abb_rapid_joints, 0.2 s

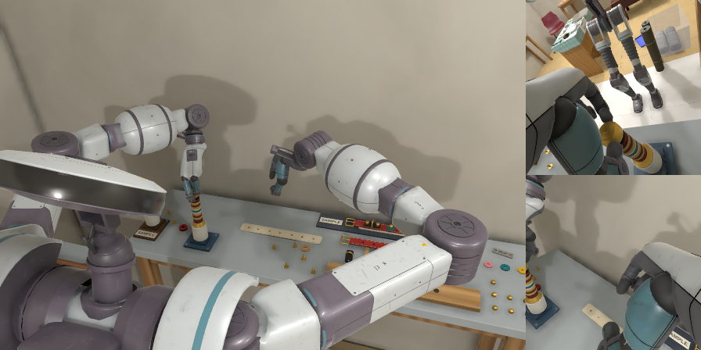R joints 105 49 -85 102 82 -47 45, 760 -67 1095, -13 41 -90, 94 33 1, 29, tips 24 24 133, 25 93 135, 9 54 93. L joints 112 32 -101 66 126 -104 -124, 746 202 1026, -1 1 -100, 93 36 0, 18, tips 25 -31 134, 26 -84 136, 9 -56 78. Torso joints 497. Camera -344 -437 1934, 78 28 -57, 29 -95 -7
T_ROB_R: MoveAbsJ [105.4,48.6,-85.4,102.3,82.2,-47.3,44.5], vmax, fine, tool0;
T_ROB_R: g_MoveTo 29.1;
T_ROB_R: Set_thumb [24.1,23.9,133.3];
T_ROB_R: Set_index [24.7,92.7,134.8];
T_ROB_R: Set_middle [8.7,54.1,92.5];
T_ROB_L: MoveAbsJ [112.4,31.5,-101.2,65.6,125.5,-103.6,-123.9], vmax, fine, tool0;
T_ROB_L: g_MoveTo 18.5;
T_ROB_L: Set_thumb [24.8,-31.2,133.6];
T_ROB_L: Set_index [26.1,-84.0,135.7];
T_ROB_L: Set_middle [9.0,-56.1,78.1];
Set_torso [497.4];

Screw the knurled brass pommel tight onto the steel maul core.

T_ROB_R: MoveAbsJ [105.4,48.5,-85.5,102.3,82.1,-47.2,44.6], vmax, fine, tool0;
T_ROB_R: Set_thumb [24.2,23.7,133.6];
T_ROB_R: Set_middle [8.7,54.2,92.4];
T_ROB_L: MoveAbsJ [111.9,34.6,-100.5,67.3,128.9,-96.6,-112.1], vmax, fine, tool0;
T_ROB_L: g_MoveTo 23.5;
T_ROB_L: Set_thumb [24.8,-26.2,133.6];
T_ROB_L: Set_index [25.1,-88.0,134.7];
T_ROB_L: Set_middle [9.0,-56.1,78.0];
